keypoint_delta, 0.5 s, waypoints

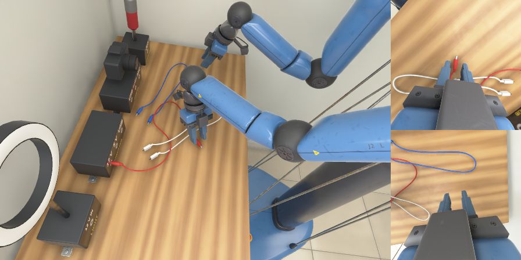R 106 609 720, -33 94 13, 10 -10 99, 28. L 87 697 431, 18 94 -29, -85 0 -52, 28. Base. Camera 731, 9 83 55, 99 -11 0

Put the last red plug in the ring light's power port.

L499517501501500499501500499 B500500500
